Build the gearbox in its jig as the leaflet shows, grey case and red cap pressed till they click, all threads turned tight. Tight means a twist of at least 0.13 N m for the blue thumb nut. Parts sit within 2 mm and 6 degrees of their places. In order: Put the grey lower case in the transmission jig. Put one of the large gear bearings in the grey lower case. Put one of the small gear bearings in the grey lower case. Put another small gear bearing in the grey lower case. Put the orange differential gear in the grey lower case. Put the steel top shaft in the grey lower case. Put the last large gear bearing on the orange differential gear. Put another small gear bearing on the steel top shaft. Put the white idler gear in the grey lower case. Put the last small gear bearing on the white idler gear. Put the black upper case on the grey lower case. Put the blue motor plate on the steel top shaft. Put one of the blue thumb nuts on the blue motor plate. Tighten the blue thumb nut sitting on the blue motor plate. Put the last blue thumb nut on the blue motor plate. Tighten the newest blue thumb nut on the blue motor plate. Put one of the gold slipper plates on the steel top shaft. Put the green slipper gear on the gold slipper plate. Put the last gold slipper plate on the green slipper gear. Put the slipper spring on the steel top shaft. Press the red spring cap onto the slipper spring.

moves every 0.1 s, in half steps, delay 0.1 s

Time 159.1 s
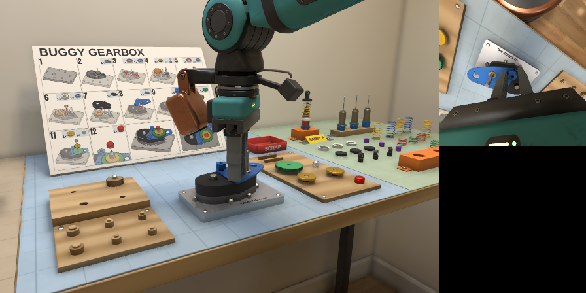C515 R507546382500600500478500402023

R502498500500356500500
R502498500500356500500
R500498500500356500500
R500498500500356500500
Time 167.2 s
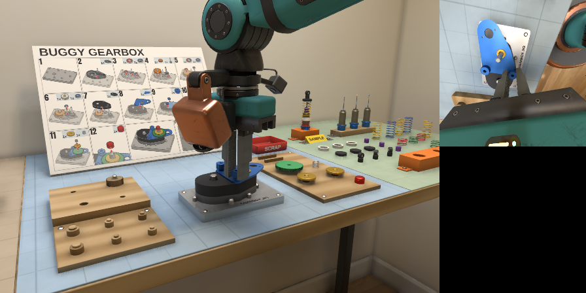C515 R507546382500600500569500427016

R503498499500644500500
R504498499501644498500
R504498499500646498500
R504498498500646500500
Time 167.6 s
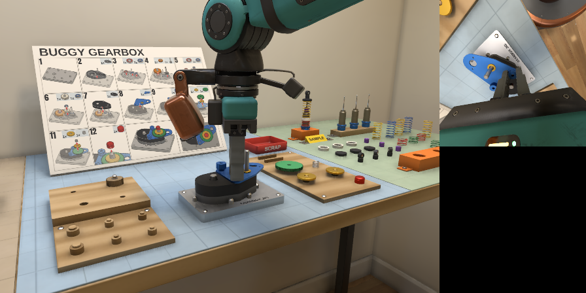C515 R507546382500600500493500400016

R504498499500646500500
R504498498500644500500
R503498497500644500500
R504498498500644500500
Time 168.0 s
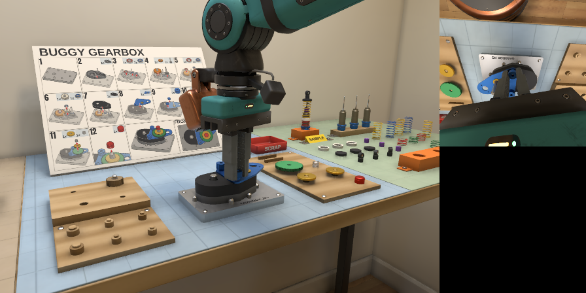C515 R507547382500600500421500439016

R504498497500646500500
R503498497500646500500
R502498498500646500500
R504498497500644500500
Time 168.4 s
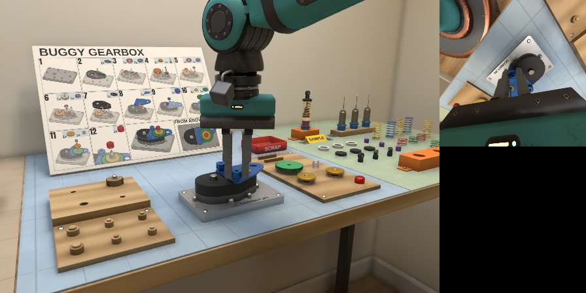C515 R507547382500600500402500518016

R503496497500644500500
R503496498500644500500
R503496497500644500500
R501496498500644500500
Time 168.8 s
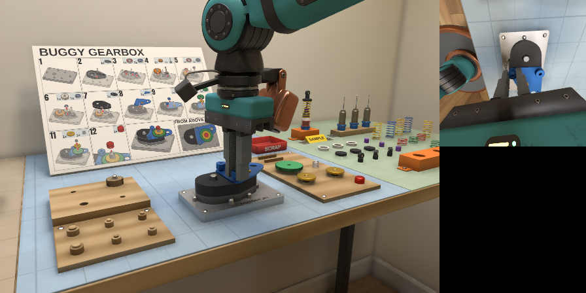C515 R507547382500600501447500585016

R503496499500646500500
R502496498500638502500
R502496498500598502500
R502496499500552500500
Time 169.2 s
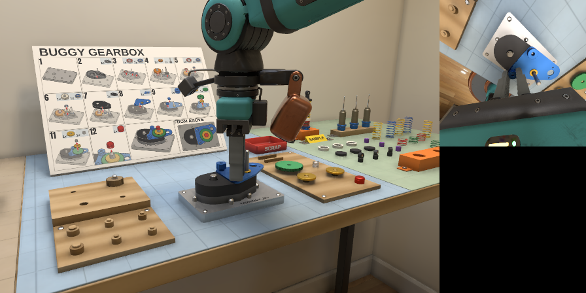C515 R507547382500600500527500596016

hold
hold
R502496499500502500500
hold
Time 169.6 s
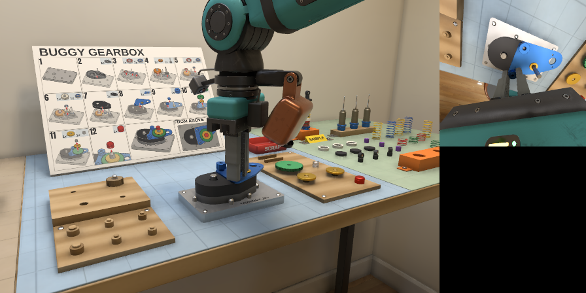C515 R507547382500600500548500588016

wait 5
R502494499
hold
hold
R502494499500454500510
R502494499500406500507
R502494499500370500500
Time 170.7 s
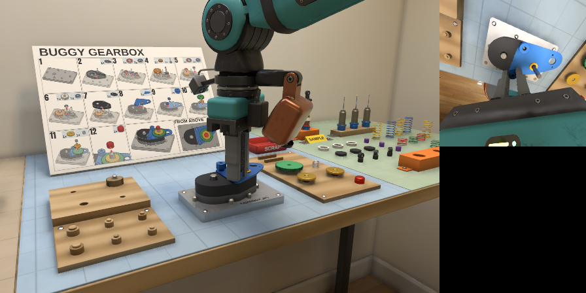C515 R507547382500600500544500590019

R502498499500360500500
R502500500500358500500
R502500498500356500500
R501498498500356500500
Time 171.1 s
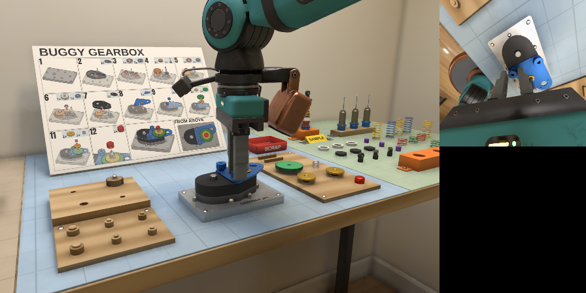C515 R507546382500600500469500595023

R501498498500356500500
R501498499500356500500
R502498499500356500500
R502498499501356502500
